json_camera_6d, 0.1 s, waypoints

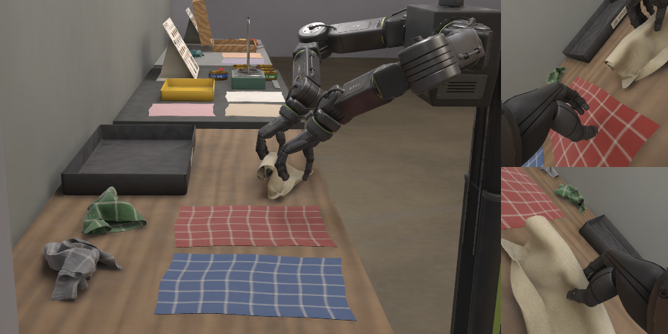R 53 -22 1907, -3 96 27, -99 2 -17, 21, tips 20 17 106, 17 53 107, 1 49 107, -11 46 102, -23 40 92. L 106 20 1654, -1 96 27, 97 7 -22, 30, tips 13 -18 105, 17 -61 105, 3 -60 105, -11 -61 102, -23 -62 91. Base. Camera 570, 1 -96 -27
{"right": {"position": [0.053, -0.022, 1.907], "rotation": [0.167, 0.271, -0.948, -0.986, 0.019, -0.168], "gripper": 0.021, "thumb": [0.020, 0.017, 0.106], "index": [0.017, 0.053, 0.107], "middle": [0.001, 0.049, 0.107], "ring": [-0.011, 0.046, 0.102], "little": [-0.023, 0.040, 0.092]}, "left": {"position": [0.106, 0.020, 1.654], "rotation": [0.231, -0.264, 0.936, 0.973, 0.074, -0.220], "gripper": 0.030, "thumb": [0.013, -0.018, 0.105], "index": [0.017, -0.061, 0.105], "middle": [0.003, -0.060, 0.105], "ring": [-0.011, -0.061, 0.102], "little": [-0.023, -0.062, 0.091]}, "base": [0.000, 0.000, 0.000]}

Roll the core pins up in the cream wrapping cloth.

{"right": {"position": [0.014, -0.073, 1.890], "rotation": [0.244, 0.269, -0.932, -0.970, 0.042, -0.241], "gripper": 0.006, "thumb": [0.017, 0.058, 0.090], "index": [0.016, 0.028, 0.097], "middle": [0.004, 0.036, 0.101], "ring": [-0.010, 0.044, 0.101], "little": [-0.023, 0.041, 0.092]}, "left": {"position": [0.107, 0.019, 1.653], "rotation": [0.234, -0.262, 0.936, 0.972, 0.075, -0.222], "gripper": 0.029, "thumb": [0.013, -0.018, 0.104], "index": [0.017, -0.061, 0.105], "middle": [0.003, -0.060, 0.105], "ring": [-0.011, -0.061, 0.102], "little": [-0.023, -0.061, 0.091]}, "base": [0.000, 0.000, 0.000]}
